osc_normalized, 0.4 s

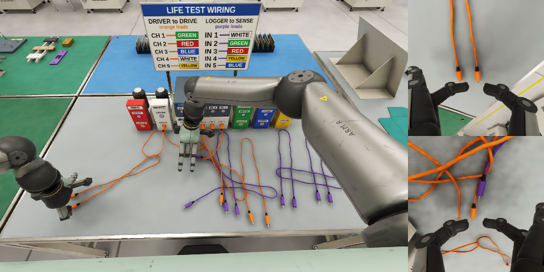R 548 63 39, -12 20 -97, -99 -3 11, 23, tips 0 -21 129, 23 102 129, 0 19 131, -23 102 129. L 340 463 44, 1 23 -97, -93 -35 -9, 23, tips 0 22 129, 23 -99 132, 0 -20 130, -23 -102 129. Base. Head -2 53. Camera 129 1 698, 60 -2 -80, -3 -100 0

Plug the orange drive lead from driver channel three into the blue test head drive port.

[-0.003, 0.002, -0.017, 0.000, 0.000, 0.000, 0.64, 0.000, 0.000, 0.000, 0.000, 0.000, 0.000, 0.000, 0.000, 0.000, 0.000, 0.000, 0.000, -0.002, 0.010, -0.040, 0.000, 0.000, 0.000, 0.63, 0.000, 0.000, 0.000, 0.000, 0.000, 0.000, 0.000, 0.000, 0.000, 0.000, 0.000, 0.000, 0.000, 0.000, 0.000, 0.000, 0.000]
